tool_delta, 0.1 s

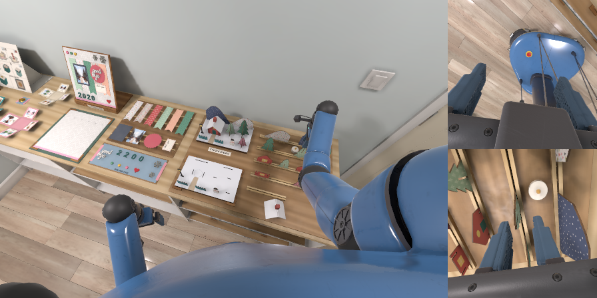R 403 757 524, 0 100 -1, 29 1 96, 30. L -286 743 141, 1 100 0, 98 -1 22, 94. Base. Camera 898, 0 84 54, 100 0 0

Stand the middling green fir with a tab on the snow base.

R498502502500500500500 L500500500 B500500500
